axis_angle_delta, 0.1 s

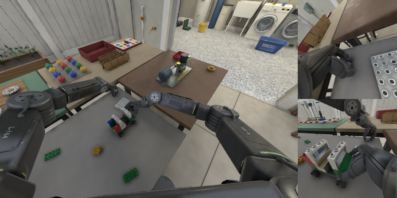R 477 86 812, -50 50 -71, 71 70 -1, 40, tips 13 3 105, 13 74 106, 5 38 53, -9 36 47, -18 35 43. L 689 203 778, 0 0 -100, -99 17 0, 28, tips 13 -19 104, 20 -59 106, 6 -60 105, -9 -34 55, -18 -33 50. Base. Head -4 49. Camera 133 -5 1343, 65 -5 -76, -7 -100 0

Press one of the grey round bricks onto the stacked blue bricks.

right position: 0.0 0.0 0.0; gripper: 2.6; thumb: 0.1 1.3 0.0; index: 0.1 -1.3 0.0; middle: 0.0 0.0 0.0; ring: 0.0 0.0 0.0; little: 0.1 -0.1 0.1
left position: 0.0 0.0 0.0; gripper: 2.0; thumb: 0.0 -0.4 0.1; index: 0.0 0.6 0.0; middle: -0.1 0.4 0.1; ring: 0.0 0.0 0.0; little: 0.0 0.0 0.0
base: 0.0 0.0 0.0
